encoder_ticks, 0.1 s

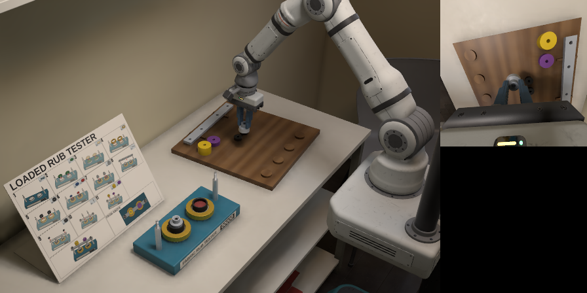R joints 5 40 103 0 37 -95, 596 -52 134, 1 -1 -100, 100 0 1, 21. Torso joints 537. Base. Camera -286 1307 1203, 47 -66 -58, -81 -59 1
2110,2500,3224,2043,2464,968,21,537,0,0,2048

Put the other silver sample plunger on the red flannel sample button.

2046,2468,3258,2047,2465,1028,12,537,0,0,2048
